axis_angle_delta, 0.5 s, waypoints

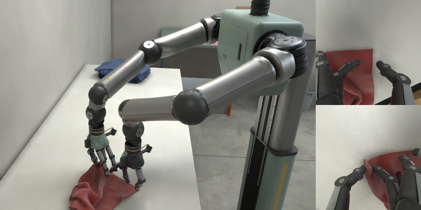R 635 -67 845, 0 -1 -100, -62 79 0, 2, tips 0 -12 146, 23 78 145, 0 7 147, -23 78 145. L 515 84 844, 0 1 -100, -50 87 0, 37, tips 0 28 145, 23 -99 132, 0 -27 147, -23 -103 129. Base. Camera 686 1075 1625, -23 -88 -41, -97 23 5

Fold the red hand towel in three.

right position: -0.1 0.1 -0.1; rotation: 0.04 0.11 -0.99 0.1; gripper: 0.0; thumb: 0.0 2.9 -1.6; index: 0.0 0.0 0.0; middle: 0.0 -4.1 -2.9; ring: 0.0 0.0 -0.1
left position: 0.3 -1.9 -2.2; rotation: 0.00 -0.04 1.00 4.4; gripper: 3.6; thumb: 0.0 0.0 0.0; index: 0.0 -0.3 -0.3; middle: 0.0 0.1 0.0; ring: 0.0 0.0 0.0
base: 0.0 0.0 0.0
